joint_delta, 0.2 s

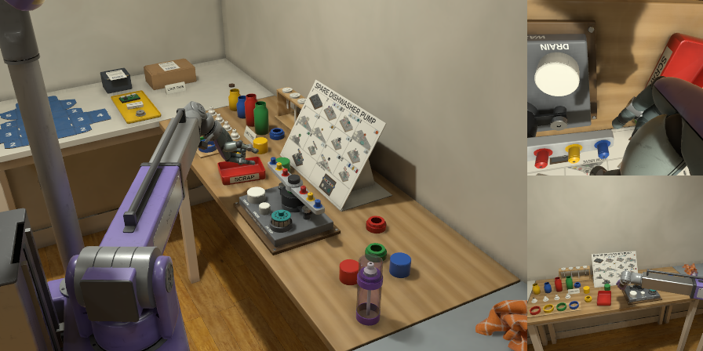R joints -70 89 260 -41 -75 -68, 469 671 997, 90 -34 -26, -7 48 -88, 27, tips 15 16 122, 15 79 123, 7 37 86, -8 31 78, -18 32 70. Torso joints 662. Base. Camera 105 -895 1856, 21 84 -50, 96 -27 -5

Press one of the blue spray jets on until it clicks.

R495490493499511360501t500500500i500500500m500500500r500500500l500500501
